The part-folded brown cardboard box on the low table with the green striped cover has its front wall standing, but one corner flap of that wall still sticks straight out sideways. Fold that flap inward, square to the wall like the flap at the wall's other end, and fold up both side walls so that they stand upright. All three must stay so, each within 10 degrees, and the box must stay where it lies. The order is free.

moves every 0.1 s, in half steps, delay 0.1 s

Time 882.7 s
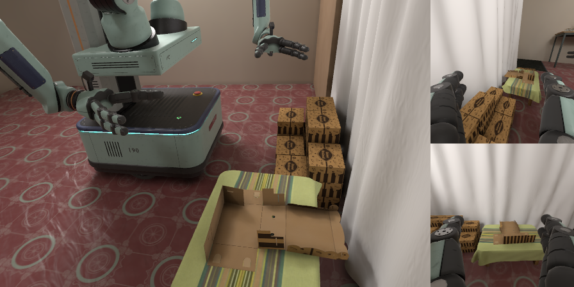C529 R444565420595507468468504405152t500408677i515590678m485590678e375479406 L556563526512507401401491487152t500592677i515409678m485409678e541476628

hold
R511504477506506504500 L490496483501498506500
R529510440515518508500 L474490455503494516500
R541512417519524513500 L465488435503492521500
R542514412521526517500 L465486430504492522500
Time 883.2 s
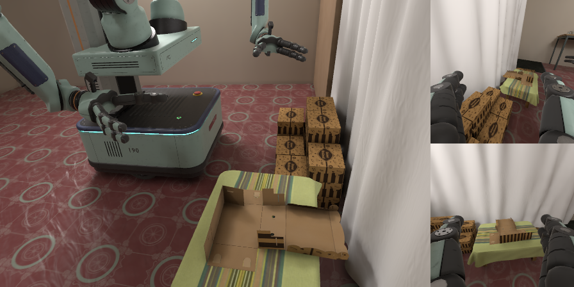C529 R449567409590515460458510410152t500408677i515590678m485590678e379474405 L552561518515509402403482484152t500592677i515409678m485409678e541474623

R543516409523528516500 L466488432505490524500
R543516409523528516500 L466486432505490524500
R542516410523528516500 L466488432504492522500
R542516410523528516500e573448496 L469488433504492522500
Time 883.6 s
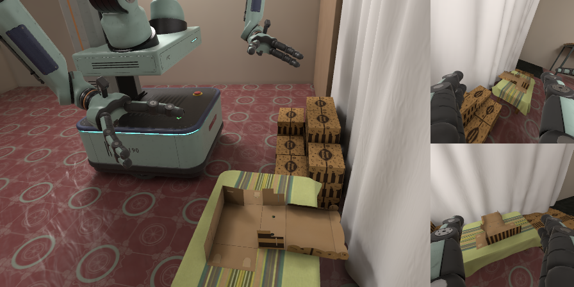C529 R458571389579532448440518422152t500408677i515590678m485590678e390464404 L545559503519515403409466477152t500592677i515409678m485409678e542470610

R540518411523528516500 L469488433505490524500
R541516412521528517500 L469490433505490524500
R538516416522528518500 L469490433504492522500
R537516419524528518500 L470490432504492522500
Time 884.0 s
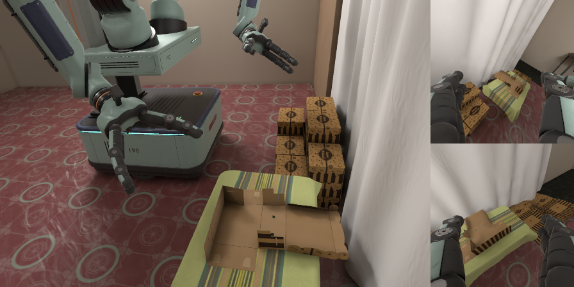C529 R466576371563550440424522438152t500408677i515590678m485590678e406454404 L538557489522521405418451470152t500592677i515409678m485409678e540465596

R536514421523528516500 L472490431504492522500
R536514426521528517500 L472490431504490522500e485486439
R534514431521528517500 L474492435505490524500e483486444
R534512436523528516500 L474492435505492524500
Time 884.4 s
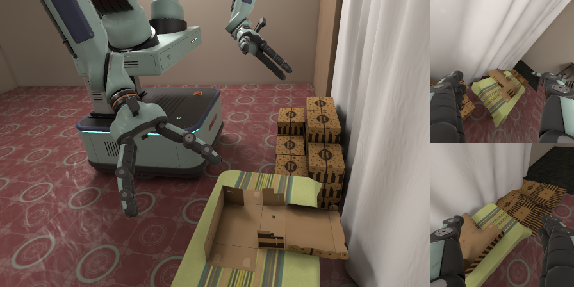C529 R474580355544565439411521459152t500408677i515590678m485590678e420449406 L533555474524528407430439463152t500592677i515409678m485409678e537462583

R529506444525524510500 L473494433504492522500
R525498455527516501500 L475494432504490522500
R515492462530510493500 L476494434504490522500e479492450
R510486469531506486500 L476496434504492522500
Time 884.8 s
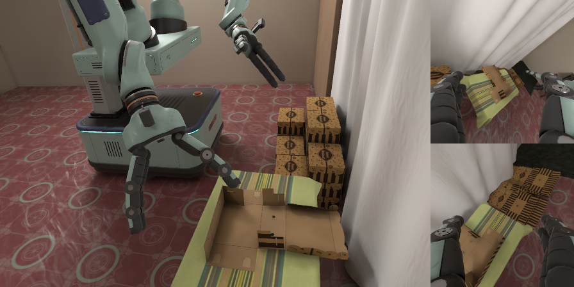C529 R479580344536578448407526475152t500408677i515590678m485590678e426446407 L527554459525534409444429458152t500592677i515409678m485409678e532459570

R508480479531504481500 L477498438504492522500
R505482482531504481500 L477496438504492522500
R504482485529502482500 L478498440504492522500
R503480488530502479500 L478500440504492522500e467492449
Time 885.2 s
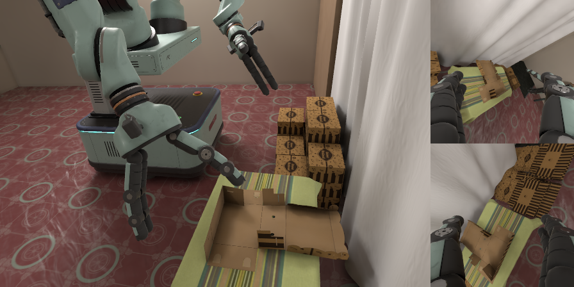C529 R481577341545582465411543486152t500408677i515590678m485590678e411450405 L523554446524541412460421453152t500592677i515409678m485409678e528458561

R503480492530502479500 L478500440503492521500e444472433
R502482495526502481500e435544493 L481500445502492519500e421456420
R503484496523502483500e448542493 L483500450504492518500e411454423
R502484499525504484500e455542494 L482500449504492518500e405462425
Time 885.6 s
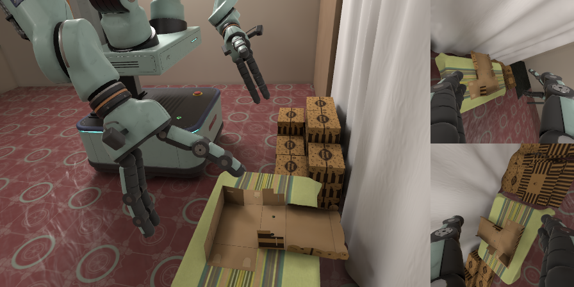C529 R482573340555581480417556498152t500408677i515590678m485590678e397459404 L518555434522546414475417450152t500592677i515409678m485409678e513451545

R504482503529504482500e462544494 L482502442503492521500e402472427
R502482504532502478500e468544493 L480504439504492522500e409486432
R503482505531502477500e472546493 L477504438505490524500e423498444
R502482508532504478500e477544493 L477504438505490524500e439508454
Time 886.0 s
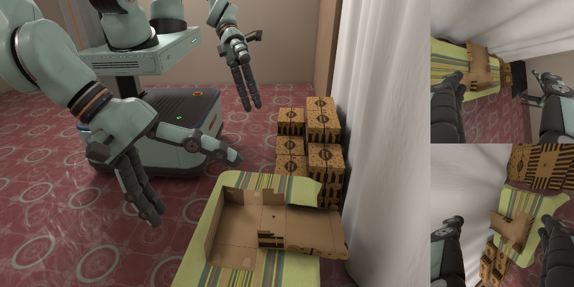C529 R482569341566575496426566514152t500408677i515590678m485590678e391468402 L514555421519551416492416447152t500592677i515409678m485409678e495449531

R502484510530504479500 L478508440504490522500e453518460
R502488508526502481500 L482506447505492520500e465520468
R501492506522502485500 L485506458503494516500e476518476
R502492504514500491500 L491502476500496509500
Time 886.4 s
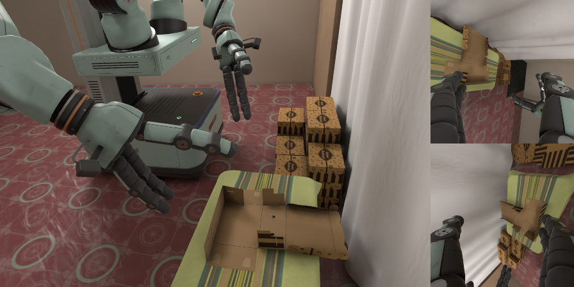C529 R483566343575565508435570530152t500408677i515590678m485590678e387476401 L510557409516556419508417444152t500592677i515409678m485409678e488452524

hold
R501500502
L501498502500500500500
hold
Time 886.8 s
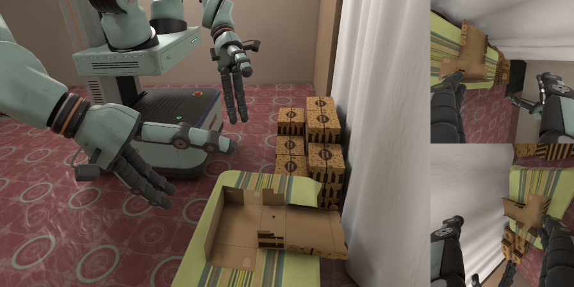C529 R483565343576564510436571531152t500408677i515590678m485590678e388477401 L510557408516556419509417445152t500592677i515409678m485409678e487453524

hold
R500506500 L500506500
R500516500e498516501 L500518500e500518500
R500532500e498532501 L500532500e500532500
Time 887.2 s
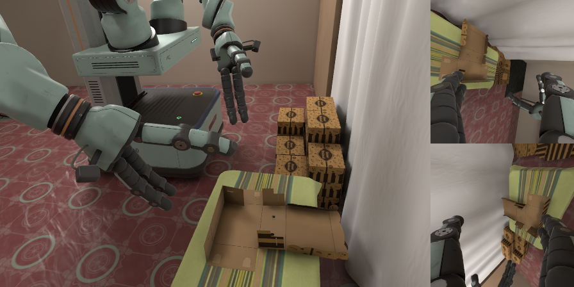C529 R483567343576564510436571531152t500408677i515590678m485590678e388478401 L510559408515556419509417445152t500592677i515409678m485409678e487455523

R501544502e500544500 L500544500e499542498
R500550500e499546498 L500550500e500546496
R500544500e500542500 L500544500e501542497
R500538500e500536500 L501538502e500538500
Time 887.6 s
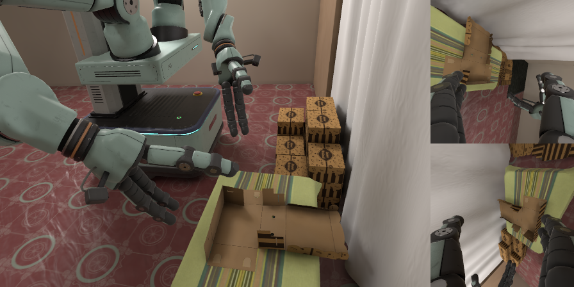C529 R483577343576564510436571531152t500408677i515590678m485590678e388488401 L510569408515556419509417444152t500592677i515409678m485409678e487464523

R500534500e500536500 L501536502e498536501
R500536500e500536500 L500538500e500538500
R500536500e498536501 L500536500e501538502
R500536500e498536501 L500536500e501538502
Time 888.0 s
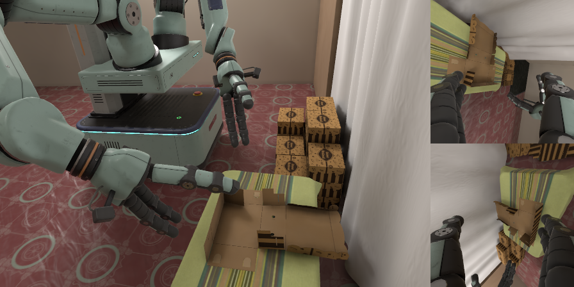C529 R483585343576564510436571531152t500408677i515590678m485590678e388496401 L510577408515556419509417445152t500592677i515409678m485409678e487472523

R500536500e498538501 L500536500e498538501
R500534500e498536501 L500534500e498536501
R500528500e499530503 L500528500e500532504
R500514500 L500514500e500518504
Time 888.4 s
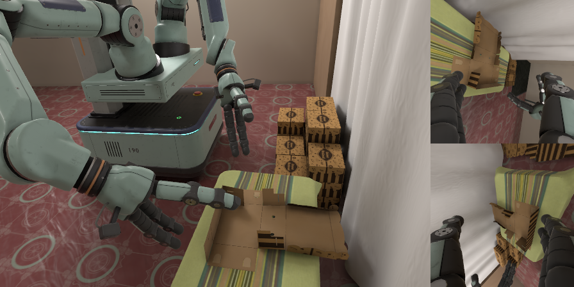C529 R483592343576564510436571531152t500408677i515590678m485590678e388504401 L510584408515556419509417445152t500592677i515409678m485409678e487480523

hold
hold
hold
hold
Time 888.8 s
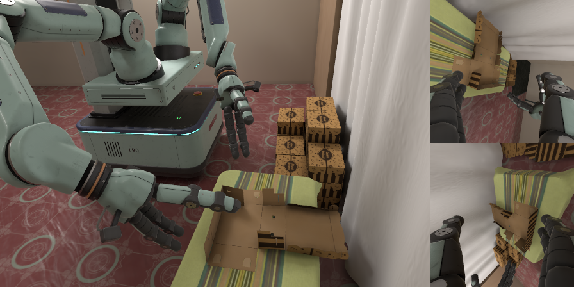C529 R483593343576564510436571531152t500408677i515590678m485590678e388504401 L510585408515556419509417445152t500592677i515409678m485409678e487480523

Lt500499499i500501499
Lt500505497i500504501
Lt500498500i500516505
Lt500494502i500516505
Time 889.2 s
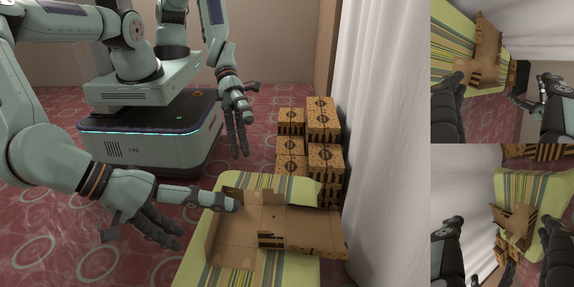C529 R483593343576564510436571531152t500408677i515590678m485590678e388504401 L510585408515556419509417445152t500594675i515414679m485409678e487480523

Lt500493503i500516505
Lt500494502i500517503
Lt500496501i500517503
Li500517502
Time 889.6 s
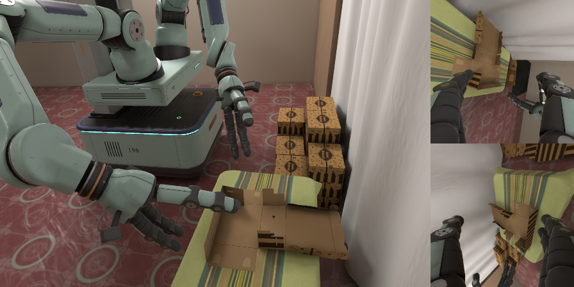C529 R483593343576564510436571531152t500408677i515590678m485590678e388504401 L510585408515556419509417445140t500585678i515436685m485409678e487480523

Lt500496501i500517501
Lt500495501i500517500
Lt500495501i500517500
Lt500495501i500516499
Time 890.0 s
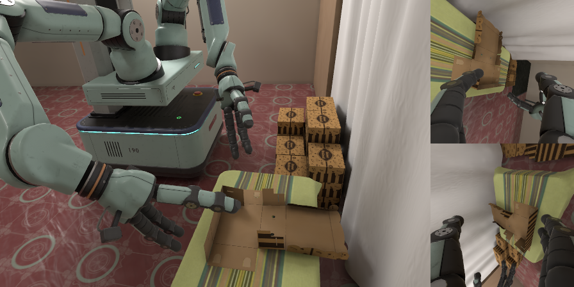C529 R483593343576564510436571531152t500408677i515590678m485590678e388504401 L510585408515556419509417445125t500580679i515456685m485409678e487480523

Rt500496497i500501498 Lt500495500i500516498
Rt500498499i500493502 Lt500495500i500516497
Rt500502501i500484505 Lt500495500i500516497
Rt500506502i500484505 Lt500494500i500516496
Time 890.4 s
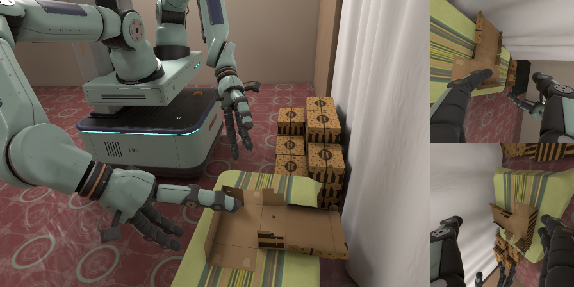C529 R483593343576564510436571531152t500406676i515585680m485590678e388504401 L510585408515556419509417445110t500574679i515475683m485409678e487480523

Rt500504501i500484504 Lt500494500i500515495
Rt500502501i500483503 Lt500494500i500515495
Rt500504501i500483503 Lt500493499i500515494
Ri500483502 Lt500492499i500514493
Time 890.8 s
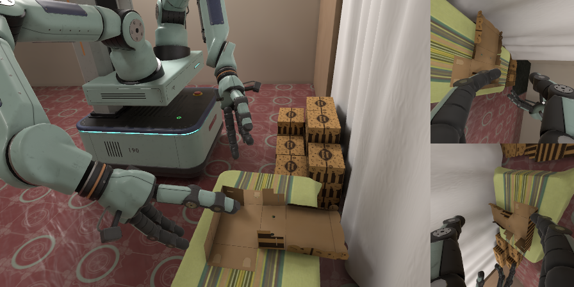C529 R483593343576564510436571531143t500411677i515564684m485590678e388504401 L510585408515556419509417445093t500567679i515493677m485409678e487480523

Rt500503501i500483501 Lt500492499i500514493
Rt500504501i500483500 Lt500491498i500514492
Rt500504501i500483500 Lt500491498i500513492
Ri500484499 Li500512491
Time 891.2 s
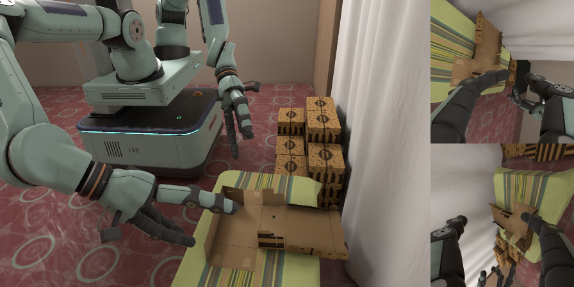C529 R483593343576564510436571531128t500417679i515544685m485590678e388504401 L510585408515556419509417445073t500555677i515510668m485409678e487480523

Rt500504500i500484498 Li500509492
R501500502t500504500i500484497 L499500494i500506494
R505506502t500505500i500484497 L497504461495494503500i500505494e472524473
R510512502t500506501i500484496 L495508427487490506500i500503495e447550452
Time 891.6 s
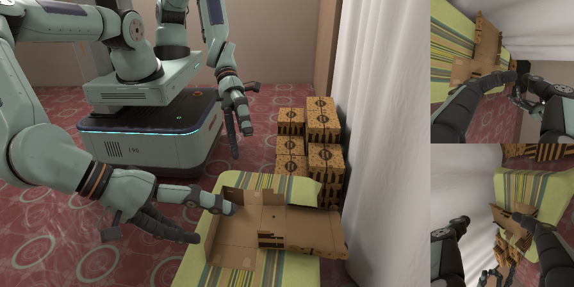C529 R483593343576564510436571531113t500422679i515525683m485590678e388505401 L510585405516555418511417446066t500552677i515519659m485409678e485482521

R512516501t500506500i500485495 L497512413486488507500i500503495e440566447
R510514502t500506500i500485495 L510514418485488505500i500502495e448576451
R509514500t500506500i500485494 L525520426485488505500i500502495e468586460
R510514502t500508500i500486494 L541528437485490505500i500502495e487596468
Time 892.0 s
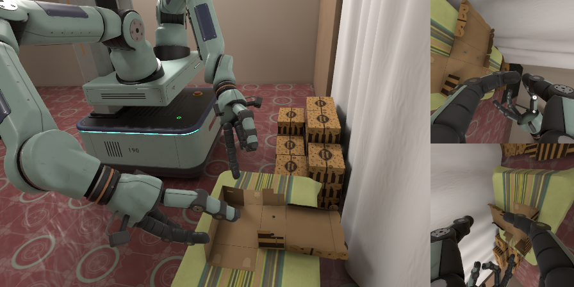C529 R486597344576564510436571531097t500429679i515506677m485590678e389507400 L512588387521547414519412456064t500552676i515522653m485409678e476498511

R510512502t500508500i500486493 L551534449i500502495e507596481
R510512502t500508499i500486492 L556538460t500499500i500502495e531598494
R510512502t500508499i500487492 L553548471t500498500i500502495
R509512500t500508498i500488492 L542560480i500501495
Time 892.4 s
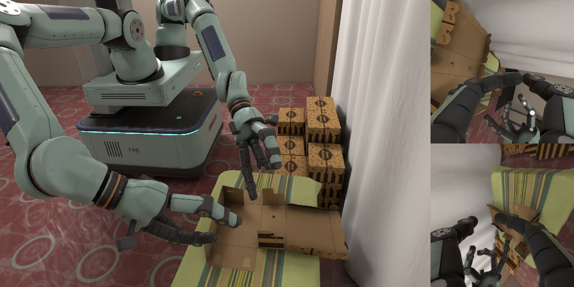C529 R488599344576564510436571531078t500439679i515490668m485590678e390509399 L523597378522545413521411459062t500551676i515525647m485409678e482519510

R509512500t500508498i500492493 L529562486t500497499i500501495
R509514500500502500500t500506498i500495494 L519548493t500497499i500501495
R510512502i500497495 L511528499t500497498i500501495
R508510503i500497495 L504514498t500497498i500501495
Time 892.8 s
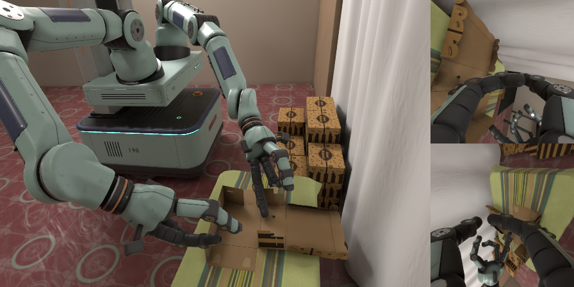C529 R490602344576564510436571531066t500448677i515481660m485590678e391511398 L528606376522544413520411460058t500548675i515526641m485409678e486536512

R505510502i500497495 L500514500t500497498i500501495
R503506501i500497495 Lt500497498i500500495
Ri500498495 Lt500497499i500500495
Ri500498495 L500506500t500497499i500500496
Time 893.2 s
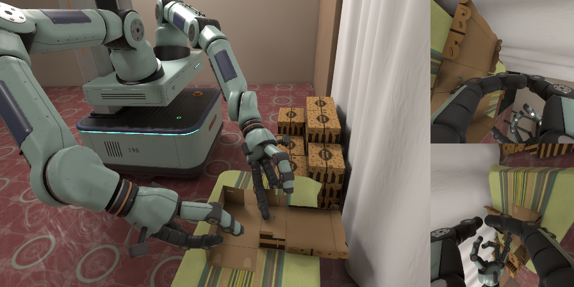C529 R491604345576564510436571531063t500448676i515478654m485590678e392512398 L528607376522544413521411460052t500544673i515526634m485413679e486537512

Ri500498495 Lt500497498i500500495
R504498498t500501500i500498495 Li500500495
R519500498i500498495 L500508500t500498498i500500495
R535502495t500502500i500499495 L502512499t500498498i500500495
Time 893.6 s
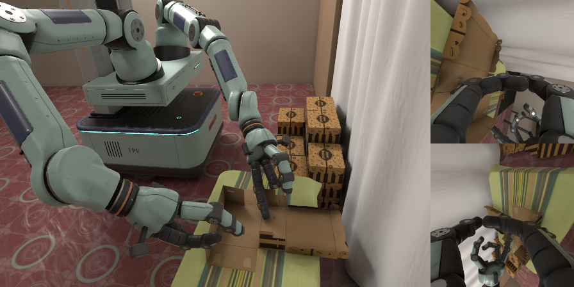C529 R492603344576564510437571531062t500449676i515476648m485590678e393512398 L528608376522544413521411460048t500541671i515526628m485414680e486538512

R541504494t500502500i500499495 Li500500495
R541500494t500503499i500499495 Lt500498498i500499495
R539498499t500503499i500499495 Li500499495
R539498508t500503498i500499495 Lt500499498i500499495
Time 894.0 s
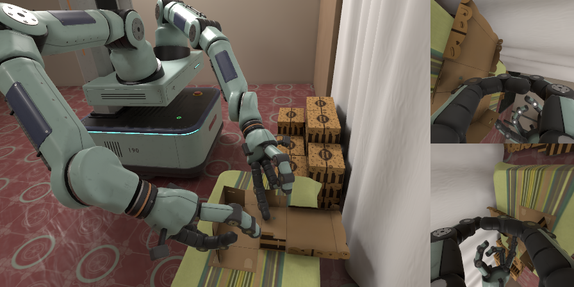C529 R501604344576564510436571531058t500452675i515474642m485591678e400514396 L528608376522545413521411460046t500539668i515526622m485415680e486538512

R535498514t500503498i500499495 Lt500499498
R532498520t500503498i500499495
R529496528t500503498i500500495 Lt500498498
R524494533t500503499i500500495e495490503
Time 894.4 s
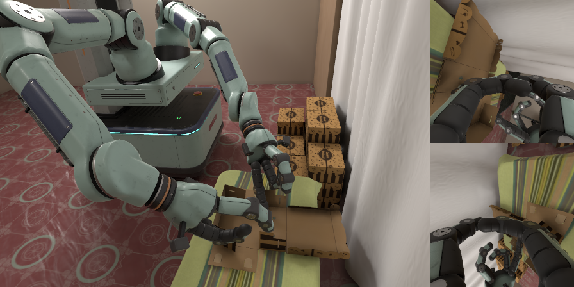C529 R508603348576564510436571531054t500456673i515473635m485591678e403512396 L528608376522545413521411460045t500537666i515525619m485415680e486538512

R516494534t500503499i500500495
R508494536t500503498i500500495
R503494534i500500495
R497496530t500502498i500500495
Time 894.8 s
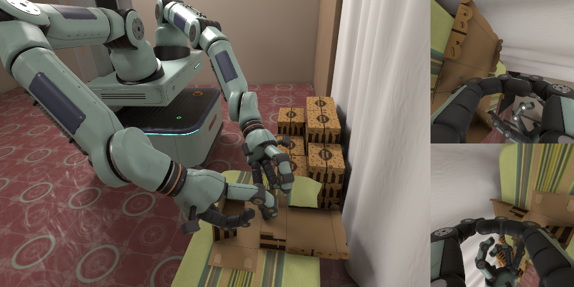C529 R510602355576564509436571531050t500459671i515473629m485591678e400509397 L528608376522545413521411460044t500536665i515525619m485415680e486539512

R496496524t500502498i500500495
R495496518i500500495
R489496510t500501498i500501495
R488496499t500501498i500501495
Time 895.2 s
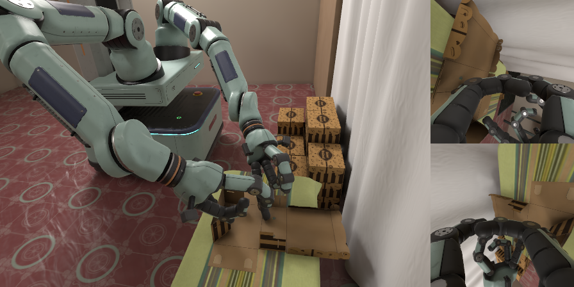C529 R509601359576564509437571531049t500461669i515474623m485591678e398506398 L528608376522545413521411460043t500536665i515525619m485415680e486539512

R512496464i500501496
R536498430t500501498
R538504416t500502498
R526510415
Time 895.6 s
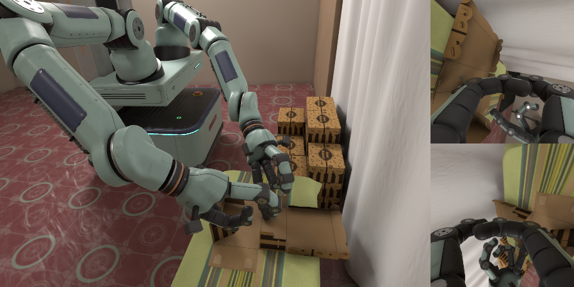C529 R514601347576564510436570531047t500463666i515475619m485591678e407511395 L528608376522545413521411460043t500536665i515525619m485415680e486539512

R515514424493500499500e548548489
R509514438482502500500e522534494
R504514461472502502500e494510501
R503512488465502501500
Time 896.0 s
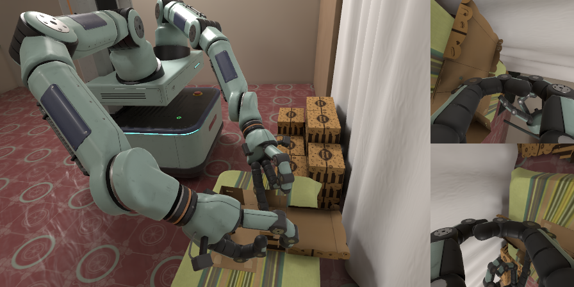C529 R516604334576565503436573523046t500464665i515475619m485591678e413519394 L528608376522545413521411460043t500536665i515525619m485415680e486539513

R500510509462502500500
R497512526463504502500
R498514528471502500500
R499518516
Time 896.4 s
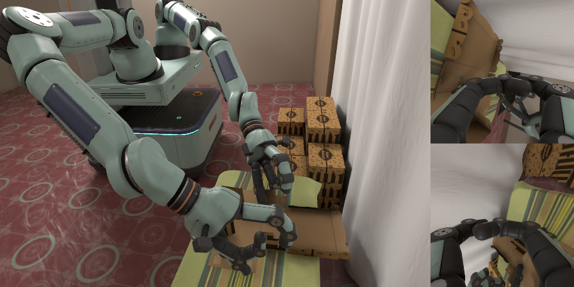C529 R516606337576564486436577505046t500464665i515475619m485591678e404515395 L528608376522545413521411460043t500536665i515525619m485416680e486539513

R501520506
R502514504500502500500
R501510506
R501504511
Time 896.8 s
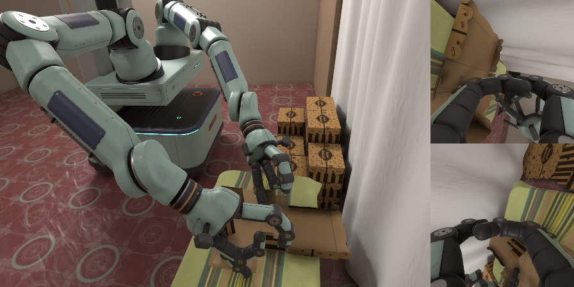C529 R516609338576563484436577504046t500464665i515475619m485590678e404517395 L528608376522545413521411460043t500536665i515525619m485416680e486539513

R503504516
R503502516
R504498514
R505494511
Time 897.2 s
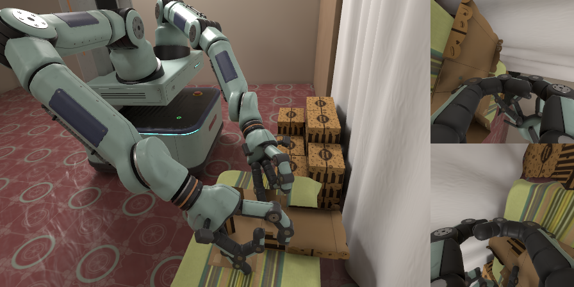C529 R516609341575564484436577503046t500464665i515475619m485590678e403516395 L528608376522544413521411460043t500536665i515525619m485416680e486539513

R503486507502500499500
R503480505
R503474507
R503470512
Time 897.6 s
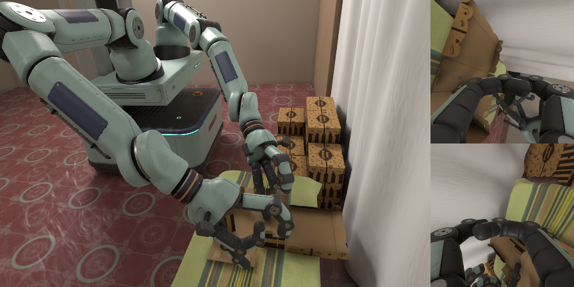C529 R516605342575564484436577503047t500464665i515475619m485592678e403512395 L528608376522544413521411460043t500536665i515525619m485416681e486539513

R506466517
R507468523
R506470528
R508474532
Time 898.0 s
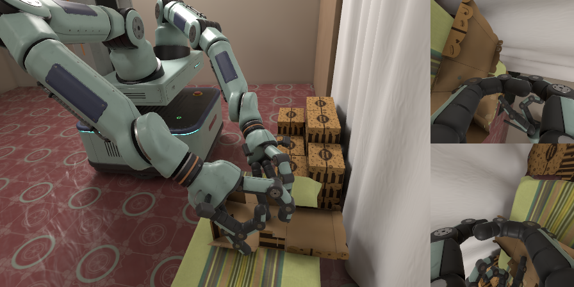C529 R517598346575564484436577503047t500464665i515475619m485591678e403504397 L528608376522544413521411460043t500536665i515525619m485416681e486539513

R510480535
R509486538
R509494538
R509500538
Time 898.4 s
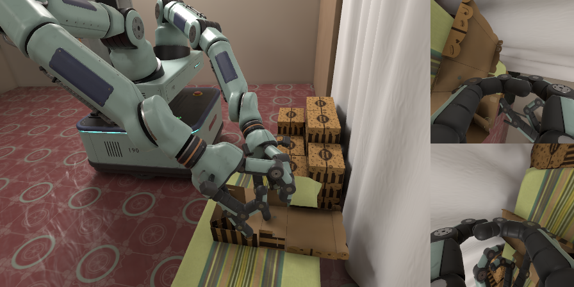C529 R519595354575564484436577504046t500464665i515475619m485590678e402499398 L528608376522544413521411460043t500536665i515525619m485416681e486539513

R508506536
R508510532
R506512526
R506512522
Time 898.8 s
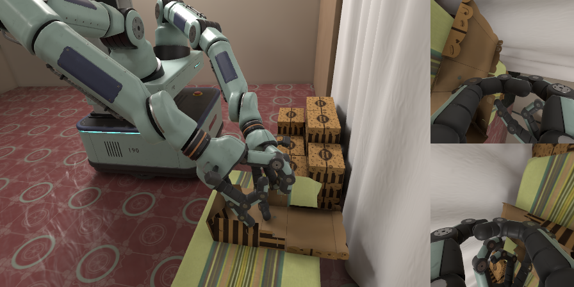C529 R521597361576564484436577504046t500464665i515475619m485590678e403498398 L528608376522544413521411460043t500536665i515525619m485416681e486539513

R503510512
hold
hold
R500500500
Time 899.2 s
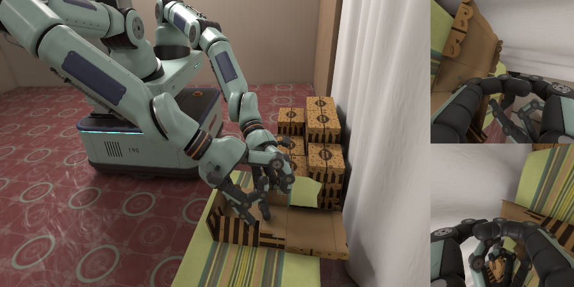C529 R521598363576564484436577504046t500464665i515475619m485590678e403499398 L528608376522544413521411460043t500536665i515525619m485416681e486539513

hold
R501498493509500500500
R506494480522500499500
R507490472532502498500e515512495
R500490476537502498500
